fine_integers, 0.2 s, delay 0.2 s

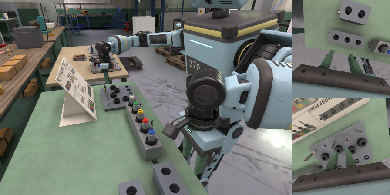R 502 -411 975, -1 1 -100, -23 -97 0, 24. L 378 401 1058, 0 0 -100, -1 -100 0, 46. Base. Camera 592 655 1413, -28 -83 -48, -95 32 1
50199,-41103,97475,-31154,3597,132,2386,37781,40088,105784,-31413,167,13,4629,0,0,0

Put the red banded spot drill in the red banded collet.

51745,-49410,95452,-31110,4095,86,2386,37780,40109,105752,-31398,169,-3,4629,-13,7,0
